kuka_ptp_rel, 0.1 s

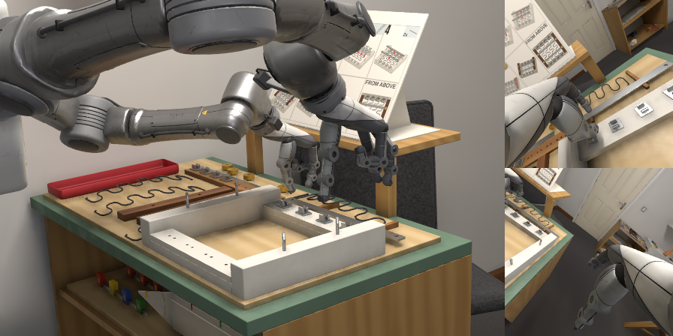R joints 55 103 -61 122 -108 48 -133, 504 -396 235, 0 0 -100, 100 -1 0, 104, tips 9 -10 133, 26 112 135, 7 113 135, -11 43 72. L joints 53 21 -56 86 20 -79 66, 739 20 97, 4 0 -100, -100 0 -4, 14, tips 15 -29 134, 16 -73 135, 7 -47 80, -11 -43 71. Torso joints 751. Base. Camera -300 -1278 592, 56 79 -26, 81 -59 -5

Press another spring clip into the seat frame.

L: PTP_REL {A1 -0.79, A2 2.44, A3 0.78, A4 1.20, A5 1.01, A6 0.88, A7 -1.13}
L: GRIP(13.8)
